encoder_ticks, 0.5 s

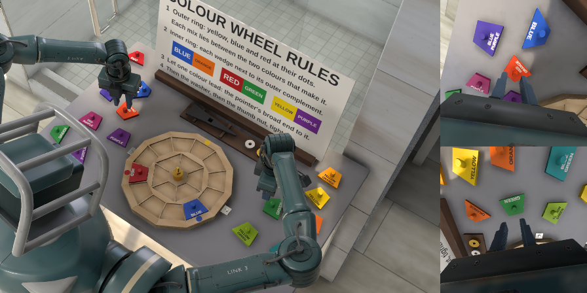R joints 98 46 -103 89 -84 83 -61, 511 -254 71, -1 1 -100, -97 -22 0, 27. L joints 108 39 -124 85 -74 70 -122, 524 252 50, 0 1 -100, 33 -94 -1, 27. Torso joints 354. Base. Camera -205 -528 1401, 47 29 -83, 56 -83 4
3161,2575,874,3062,1095,2987,1352,27,3277,2494,640,3016,1210,2849,662,27,354,0,0,2048

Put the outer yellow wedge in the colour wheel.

3104,2482,893,2649,1113,2999,1067,27,3277,2495,640,3016,1210,2849,661,27,354,0,0,2048
